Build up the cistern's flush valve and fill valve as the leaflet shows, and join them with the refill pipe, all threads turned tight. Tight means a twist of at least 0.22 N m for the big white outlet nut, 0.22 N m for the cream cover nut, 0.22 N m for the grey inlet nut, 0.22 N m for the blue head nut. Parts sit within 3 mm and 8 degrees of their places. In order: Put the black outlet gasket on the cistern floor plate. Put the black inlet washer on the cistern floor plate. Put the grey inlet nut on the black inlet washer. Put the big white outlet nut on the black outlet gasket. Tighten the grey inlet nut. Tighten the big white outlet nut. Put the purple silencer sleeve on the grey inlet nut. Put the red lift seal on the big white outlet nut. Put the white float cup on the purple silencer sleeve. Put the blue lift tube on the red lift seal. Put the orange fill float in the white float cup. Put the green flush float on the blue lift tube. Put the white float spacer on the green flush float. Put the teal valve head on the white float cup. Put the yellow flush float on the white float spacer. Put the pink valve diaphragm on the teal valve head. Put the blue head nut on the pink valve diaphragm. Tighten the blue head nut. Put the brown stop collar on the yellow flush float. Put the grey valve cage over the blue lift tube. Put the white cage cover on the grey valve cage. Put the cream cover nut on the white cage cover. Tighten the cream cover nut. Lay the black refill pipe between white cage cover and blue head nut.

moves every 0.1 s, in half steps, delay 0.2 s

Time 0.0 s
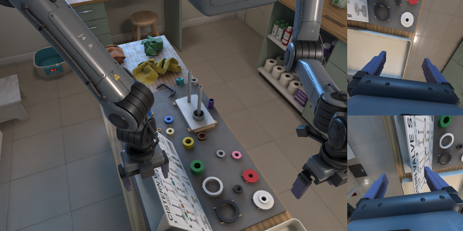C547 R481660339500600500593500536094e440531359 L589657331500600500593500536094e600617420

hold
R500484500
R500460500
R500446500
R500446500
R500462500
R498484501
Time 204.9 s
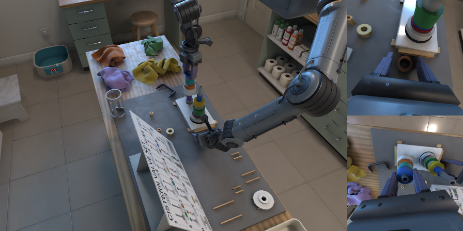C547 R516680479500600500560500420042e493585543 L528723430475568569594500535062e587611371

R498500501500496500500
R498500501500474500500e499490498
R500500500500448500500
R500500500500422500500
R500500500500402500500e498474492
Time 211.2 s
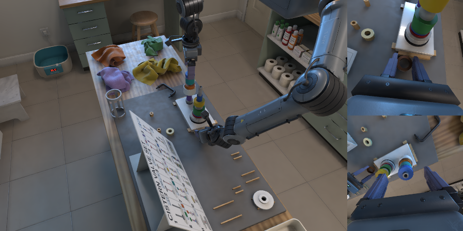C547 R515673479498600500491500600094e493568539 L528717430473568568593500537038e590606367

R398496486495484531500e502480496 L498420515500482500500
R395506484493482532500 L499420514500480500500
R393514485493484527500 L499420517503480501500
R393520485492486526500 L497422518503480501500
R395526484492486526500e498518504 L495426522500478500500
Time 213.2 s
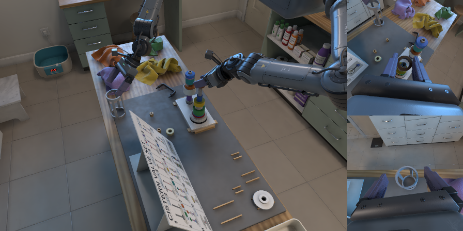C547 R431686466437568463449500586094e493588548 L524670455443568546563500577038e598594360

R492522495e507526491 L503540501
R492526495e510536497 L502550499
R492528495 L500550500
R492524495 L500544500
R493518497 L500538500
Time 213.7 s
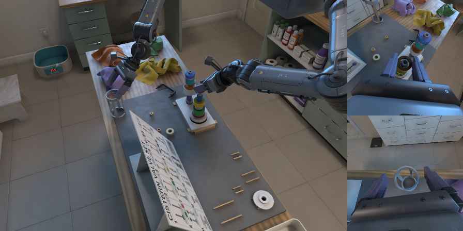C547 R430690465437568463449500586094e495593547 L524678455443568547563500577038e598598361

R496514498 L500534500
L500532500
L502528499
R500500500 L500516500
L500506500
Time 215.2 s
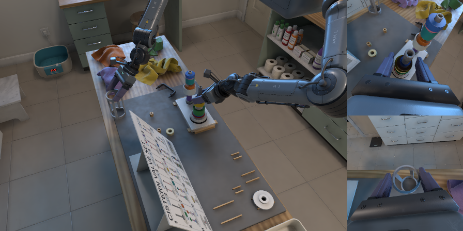C547 R428695464437568463449500586070e496597544 L524691455444568546563500577056e596605365

R500490500 L506492494
R501472502 L519478484
R513454499499496498500 L533472469
R535444493499490498500 L541476452
R556440492500486500500 L547490434500498500500
R573440489500482500500 L549506419500496500500
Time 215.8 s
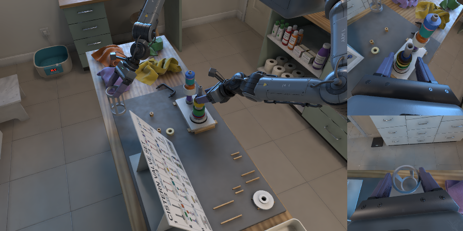C547 R431687464438568461447500585070e495593547 L530686450444568546563500577056e601601362

R582440488500480500500 L549516410500494500500
R584440489500480500500 L545520408500494500500
R582440488500480500500e497454530 L546524409500496500500
R582440488500482500500e497454523 L548524408500496500500e555470498
R584440489500484500500e500460519 L547522407500494500500e547470500
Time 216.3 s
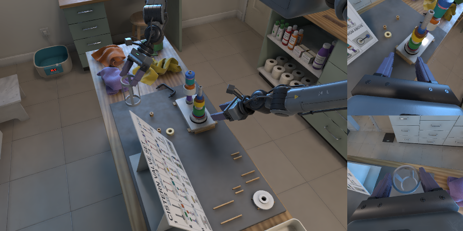C547 R452670461446568451433500574070e492580559 L543689427442569544560500580056e623592356

R583440487500486500500e499464514 L545522408
R583440487500488500500e501468509 L546524409500496500500
R583440487499490498500e503468505 L547524407500496500500
R584444489499490498500e501464495 L548524408500496500500
R586448488500490500500 L548524408500494500500
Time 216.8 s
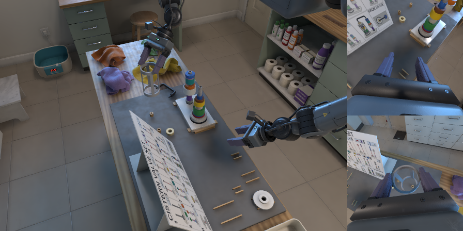C547 R475653458453568444423500564070e492569564 L556695401440568541557500582056e636584356

R590454486500492500500 L545524408
R592460487500494500500 L545524408500496500500
R597470486502496499500 L545522408500494500500
R598482485e505478411 L548524408500494500500
R592492487500498500500e510478396 L544524413498496501500
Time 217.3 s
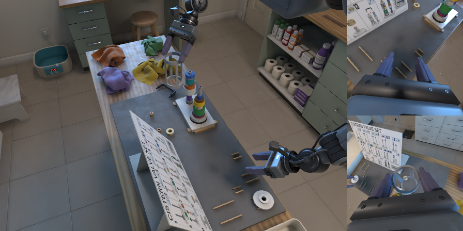C547 R500640455458568440419500558070e492561558 L569702375438568539553500585056e641582357

R584500489 L538526423498496501500
R567508490 L526528442500496500500
R544514492 L513528467
R524512497 L501520486499498498500
R509506499 L498510497
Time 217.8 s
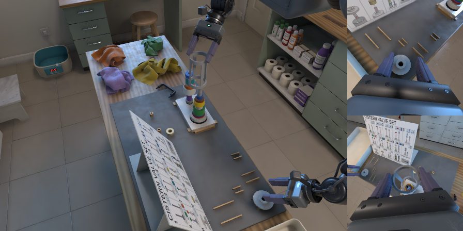C547 R523640452458568440418501557070e495557533 L579709355436568537550500587056e638588358

R502502499
hold
hold
R500510500500502500500 L498506501
R500522500500504500500 L496514500
R500540500500504500500 L494522501
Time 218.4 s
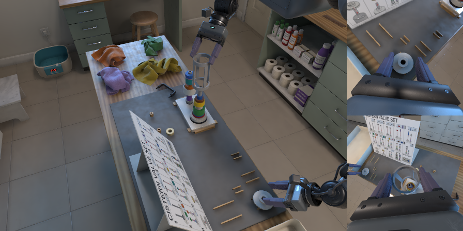C547 R525641452458568440418500557070e497558528 L579711354437569536549500587056e637590358

R500556500 L491528505
R501570502e495546499 L491528505
R501576502e497540499 L493524504
R500580500e501530495 L494518501
R500580500 L494512501
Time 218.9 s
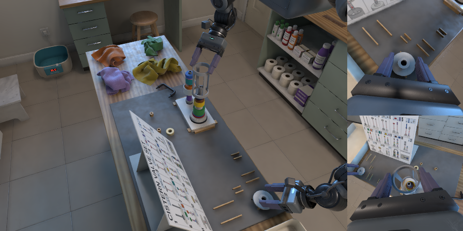C547 R525654452457568441420500559070e497567525 L577717354437569536549500587056e633597359

R500576500 L498506501
R500572500
R501558502
R500544500 L500500500
R500534500
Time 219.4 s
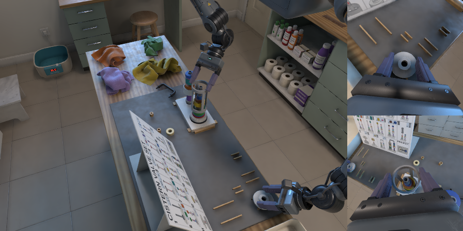C547 R525676452457568441420500559070e499574519 L576720355437569536549500587056e631600360

R503524501
R500512500
hold
hold
hold
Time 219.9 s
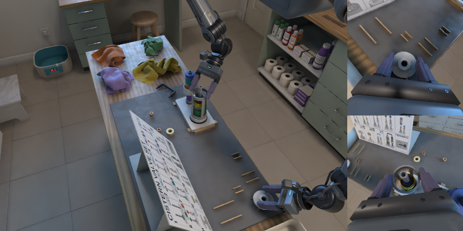C547 R525684452457568441419500559070e502576514 L576720355437569536549500587056e631600360

R500500500500500500513 L500500500501500502469
hold
hold
hold
hold
hold
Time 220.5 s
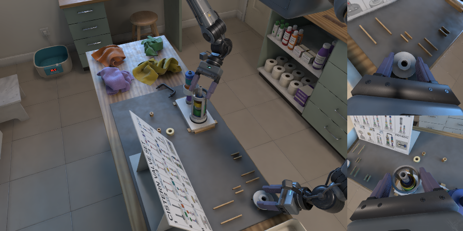C547 R525684452457568441419500559080e502576514 L576720355436568536549500587051e631600360

hold
hold
R502498503 L500496500500500500492
R511486514 L500480500
R517472525 L498464504
R509458530e485480530 L487454522
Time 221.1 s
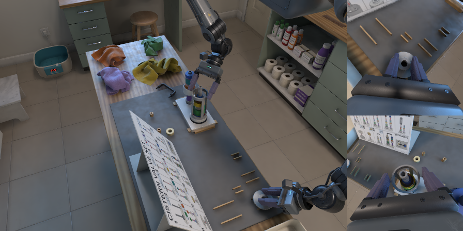C547 R525684453457568441419500559083e501576514 L576719355436568536549500587033e631600360

R492446533e481462539 L476448542500502500500
R467434531e480436549 L468446563500504500500
R448430526e485416556 L463446574500506500500
R440436524500498500500e485424572 L459448579500506500500
R440450524501496502500e484448594 L457450580
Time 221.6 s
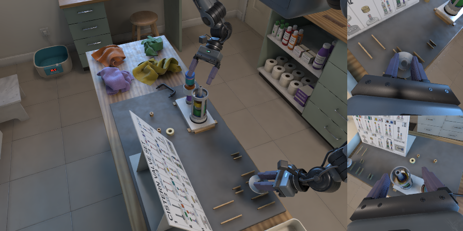C547 R522669461457568441419500559083e497567524 L571705366437568537550500586033e638586357

R443470530500492500500e485474607 L459452583502504499500
R443486534500488500500e488494619 L458452581500506500500
R445504540500484500500e492514626 L458454581
R447520548500480500500e500536633 L458456581503504501500
R447536555500476500500e512556640 L456458582503504501500
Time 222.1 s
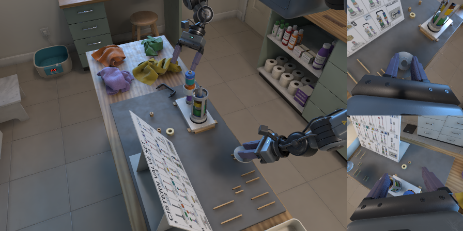C547 R506660469461569438415500553083e493555551 L559692388439569539554501584033e643580358

R447550562500472500500e524564630 L457458584500504500500
R452560564500468500500e531562610 L457460584500504500500
R456566563500464500500 L455460585500504500500
R463570562500460500500e531558563 L454462583500504500500
R469572561501456502500e530566554 L454464583500504500500
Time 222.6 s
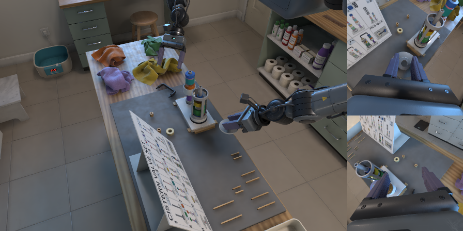C547 R492672486479569431405500530083e497569585 L547680412440568542557500582033e639581357

R481578562503452501500e518558522 L458466586500506500500
R492576554502444499500e504548495 L455466588501506502500
R507578547502436499500e495552473 L454470586501504502500
R520576541503432501500e488552453 L455474585500504500500
R527574533503436501500e482548436 L459480579500504500500
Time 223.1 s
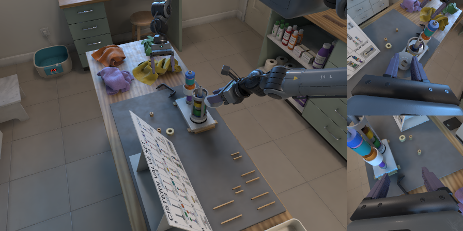C547 R486694502513570430402500482083e503584594 L534670436442568545561500579033e623586355

R527568526500444500500e481542425 L464492568500504500500
R520554514500462500500 L474502550
R512538504501480502500 L485510533
R507520500 L495510515
hold
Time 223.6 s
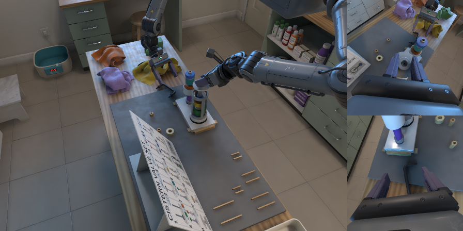C547 R492711509544570444422500438083e499596578 L525668454443568546563501577033e601593359

L500500500
hold
hold
hold
L499508498
L499518498
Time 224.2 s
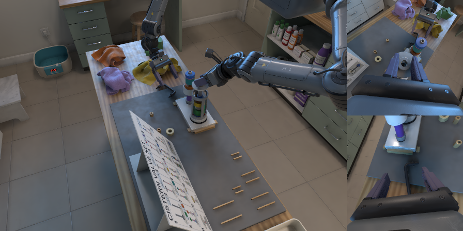C547 R493713509545571445423499436083e499598576 L524669456443568546563500577033e599595360

L500528500
L501534502
L500536500
L502534499
L502522499
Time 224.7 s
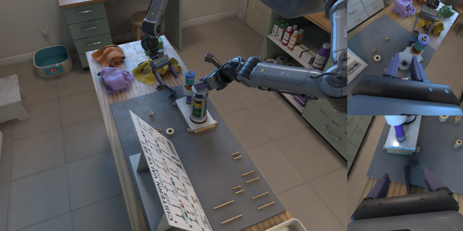C547 R493713509545571445423500436083e499598576 L524674456443568546563500577033e599598361

hold
hold
L500500500499500498526
hold
hold
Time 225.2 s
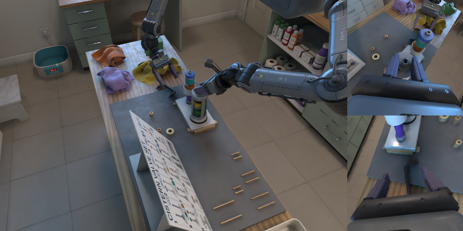C547 R493713509545571445423499436083e499598576 L524679455443568546563500577033e599600362

hold
hold
hold
L501498497
L511488491
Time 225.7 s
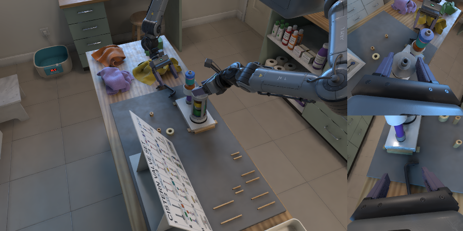C547 R493713509545571445423500436083e499598576 L524679455443569546563500577059e598600362

L521476480
L523470468
L514470461
L492480451
R500500500 L469492444498496497500
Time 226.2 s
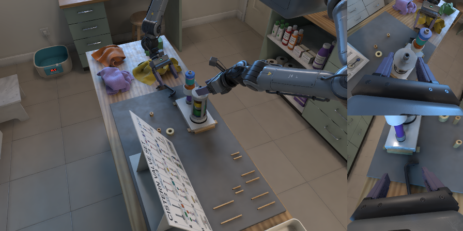C547 R493713509545571445423499436083e499598576 L528674450443569546563500578059e604596359

L449504447493484488500
L440514454488470479500
L436526466484460473500
L439534476483452468500
L445546486486452464500e371506554
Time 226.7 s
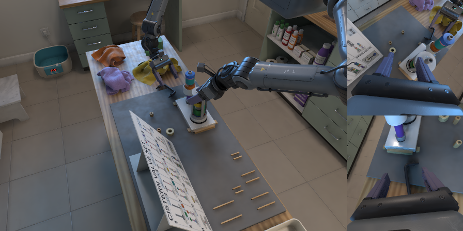C547 R493713509545571445423499436083e499598576 L517674436446578532550499587059e602591358

L451558492487452463500
L454572497491450461500
L460584503495450461500
L462588507500450461500
L465588507503454463500
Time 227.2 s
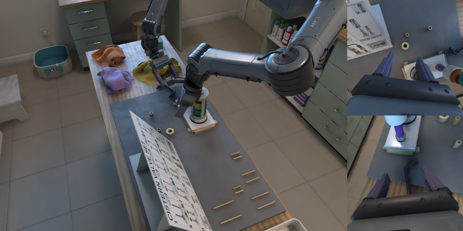C547 R493713509545571445423499436083e499598576 L502690433469595502505499600059e570595375

L471580506505460469500
L479570503504468476500
L486552499503478486500
L490536499501488495500
L495518496
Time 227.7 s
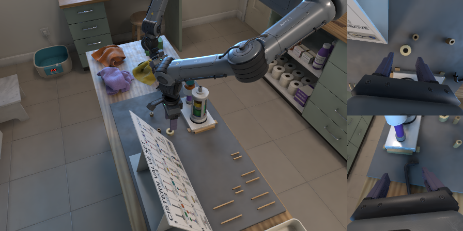C547 R493713509545571445423500436083e499598576 L494712435498600500468500595059e553607402

L498506497500500500500
L499500498
hold
hold
hold
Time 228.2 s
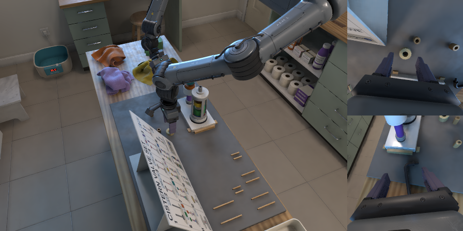C547 R493713509545571445423499436083e499598576 L494716435500600500465500594059e551610407

L499512498
L499524498
L500534500
L498538501
L498532501
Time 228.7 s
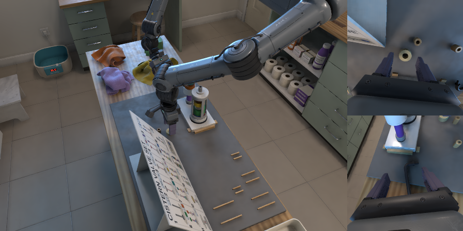C547 R493713509545571445423500436083e499598576 L493719435500600500465500594059e551611409

L500522500
L502512499
hold
L498500501
hold
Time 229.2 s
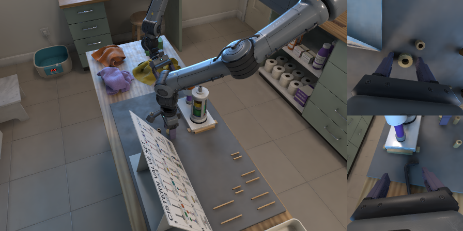C547 R493713509545571445423499436083e499598576 L493726435500600500465500594059e551615415

hold
L500500500500500500467
hold
hold
hold
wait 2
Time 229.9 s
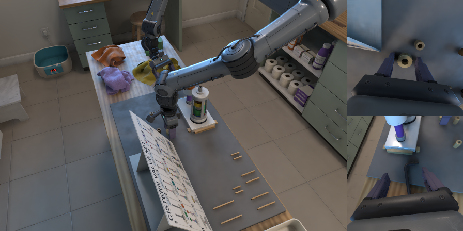C547 R493713509545571445423499436083e499598576 L493726435500600500465500594046e551615415

hold
hold
L500496500
L500480500
L500460504500494500500
L499446522499474498500
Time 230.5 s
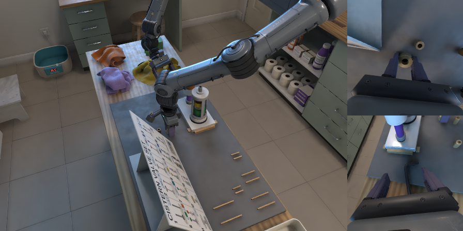C547 R493713509545571445423500436083e499598576 L493725435500600500465500594035e551614415

L498440543499452498500
L499438557500438500500
L503438559500432500500
L507434554500432500500e495490503
L513428548500432500500e488474496
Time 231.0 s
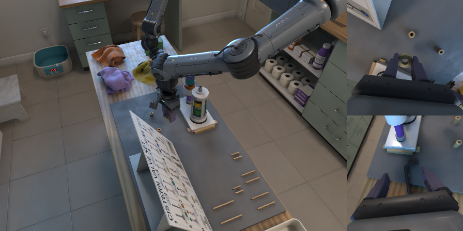C547 R493713509545571445423500436083e499598576 L493709445500600500432500573035e550611410

L518420538500434500500e483456487
L523416531502436499500e481446481
L529416525501438497500e484438477
L535418519501438497500e487434475
L539426511501436497500e492430472
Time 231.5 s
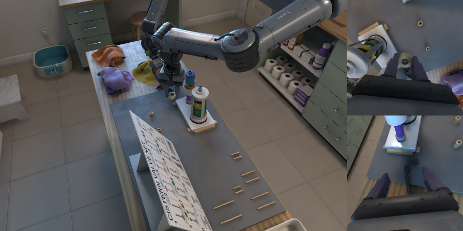C547 R493713509545571445423499436083e499598576 L498687457499600500402499518035e547602407

L544438504501434497500e497434472
L551454495501430497500e504440467
L556470488499430498500e508446467
L560484483500432500500e513446464
L559494486502436499500e511452472
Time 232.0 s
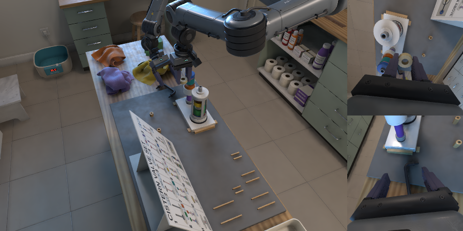C547 R493713509545571445423499436083e499598576 L510670458500600500410500456035e546584399

L551500495502454499500e507462484
L535504504500476500500e501472497
L519504505499490498500e498488504
Le498498504
hold
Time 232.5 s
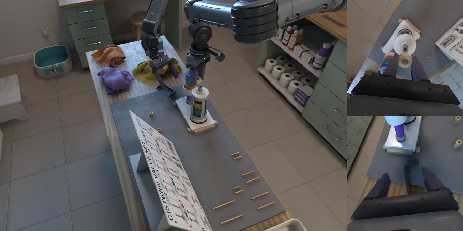C547 R493713509545571445423500436083e499598576 L523669456499600500436499423035e548573394

hold
L509508492
L517516485
L515518486
L508518493
L503518498
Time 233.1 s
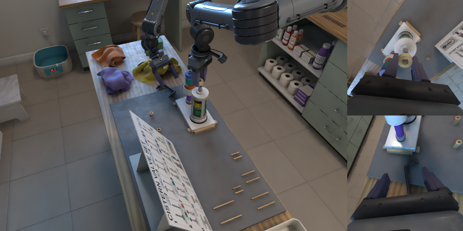C547 R493713509545571445423500436083e499598576 L525671455500600499436500423035e549574392

L500518500
L500522500
L500526500
L500516500
L500506500501498502500
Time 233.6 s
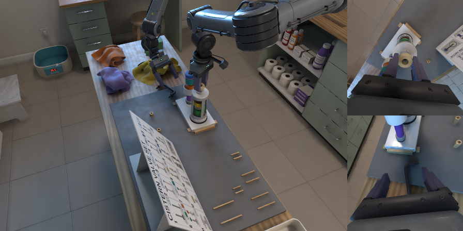C547 R493713509545571445423499436083e499598576 L526676454500600499436500423035e549577392

hold
hold
L500502500500526500500
L500502500500556500500e494482506
L500502500500582500500
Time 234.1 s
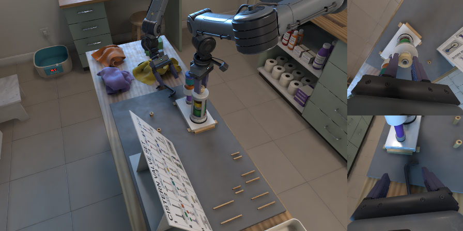C547 R493713509545571445423499436083e499598576 L526678454500600500437500423035e550578392

L500502500500600500500
L500502500500608500500e493474511
L500502500500612500500
L500502500500612500500
L500502500500610500500e492472514
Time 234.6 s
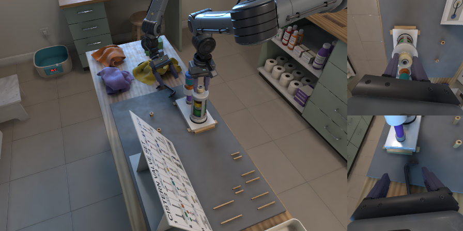C547 R493713509545571445423499436083e499598576 L526678454500600500400500491035e548573394

L500500500500610500500
L500500500500612500500
L503500501500610500500e492468519
L502500499500610500500
L502500499500610500500e497488507
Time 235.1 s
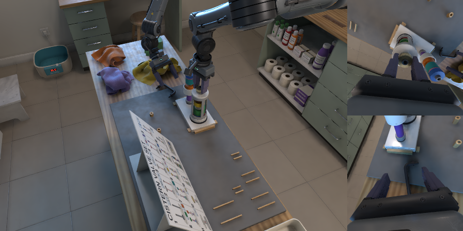C547 R493713509545571445423499436083e499598576 L526678454500600500444500583035e546565397

L502500499500610500500
L502500499500610500500e501504497
L502500499500610500500
L502500499500608500500e503504493
L502500499500608500500
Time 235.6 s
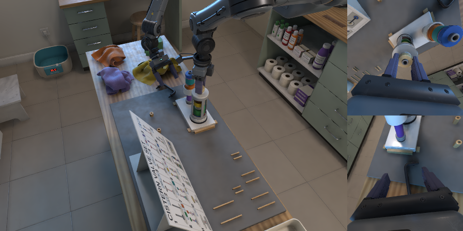C547 R493713509545571445423500436083e499598576 L526678454500600500544500590035e545562400

L502500499500610500500e501504497
L501500497500610500500
L501500497500610500500e501502497
L501500497498610501500
L501500497498608501500
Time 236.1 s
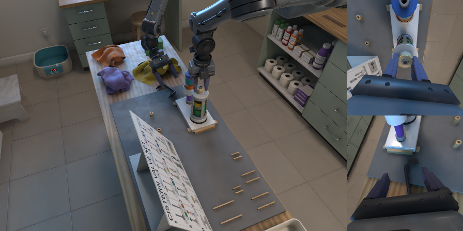C547 R493713509545571445423500436083e499598576 L526679454500600501600500506035e545561400

L501500497500606500500
L501500497500588500500
L501500497498562501500
L501500497498534501500
hold
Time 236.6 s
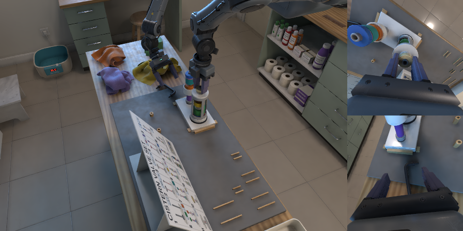C547 R493713509545571445423500436083e499598576 L526679454500600500560500420035e544557403

hold
L499500498500500500513
hold
hold
L499500498500498500500
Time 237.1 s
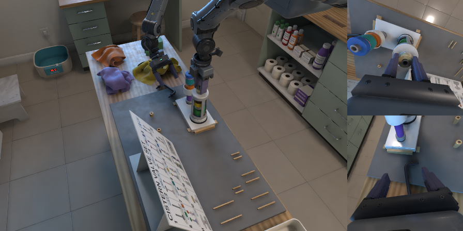C547 R493713509545571445423500436083e499598576 L526679454500600500547500412034e544556404

L500500500500492500500
L501500502500454500500
L501500502500414500500
L500500500500396500500
L500500500500392500500
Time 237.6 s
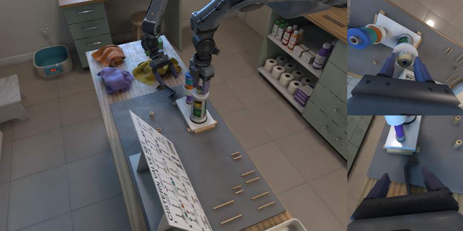C547 R493713509545571445423499436083e499598576 L526679454500600500568500426047e544557403

L500500500500392500500
L500500500500394500500
L498500501500394500500
Re501500502 L498500501500394500500e505522490
L500500500500394500500
